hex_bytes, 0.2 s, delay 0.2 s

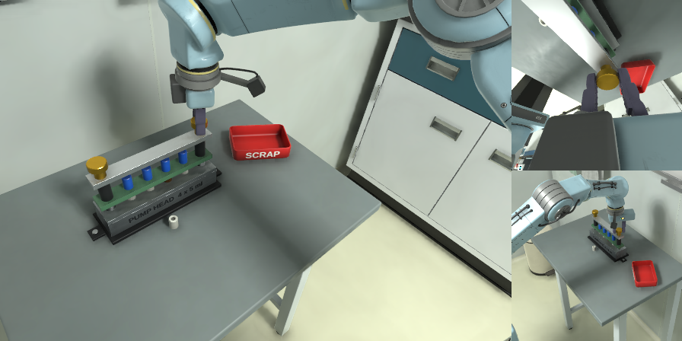R -65 380 496, 0 100 0, -24 0 97, 28. Camera 527, 6 69 72, 100 -8 0

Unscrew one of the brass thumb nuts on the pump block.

7C18097FF7FE803356BC6
